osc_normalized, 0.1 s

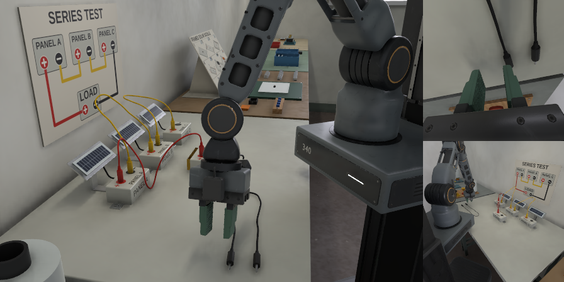R 479 134 53, 15 25 -96, -79 61 3, 30. Base. Camera 677 650 427, -32 -88 -36, -94 35 -1

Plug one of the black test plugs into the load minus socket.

[-0.024, 0.036, -0.026, -0.002, -0.010, 0.063, 0.37, 0.000, 0.000, 0.000]
